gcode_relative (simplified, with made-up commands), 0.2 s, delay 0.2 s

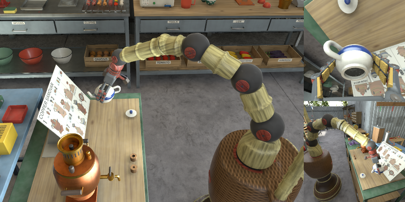R 789 -352 139, 37 -8 -92, 22 98 0, 108. Camera 458 771 1072, 4 -76 -65, -100 -8 3

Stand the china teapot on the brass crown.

G91 G1 X8.4 Y34.2 Z32.1 A-0.3 B0.2 C6.0 S99.2
